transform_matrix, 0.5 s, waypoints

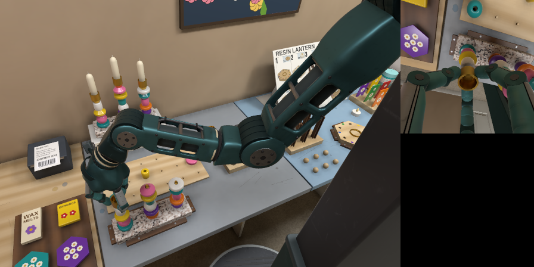R 91 485 158, 0 -1 -100, 12 -99 1, 24, tips 0 -20 151, 18 11 151, -18 10 151. Base. Camera -284 315 730, 73 -7 -68, -7 -100 3
matrix: 0.993 0.115 0.000 0.091 0.115 -0.993 -0.007 0.485 -0.001 0.007 -1.000 0.158; gripper: 0.024; thumb: 0.000 -0.020 0.151; index: 0.018 0.011 0.151; middle: -0.018 0.010 0.151
base: 0.000 0.000 0.000

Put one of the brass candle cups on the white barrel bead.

matrix: 0.861 0.508 0.004 0.091 0.508 -0.861 -0.013 0.485 -0.003 0.013 -1.000 0.158; gripper: 0.030; thumb: 0.000 -0.023 0.152; index: 0.021 0.012 0.152; middle: -0.021 0.012 0.152
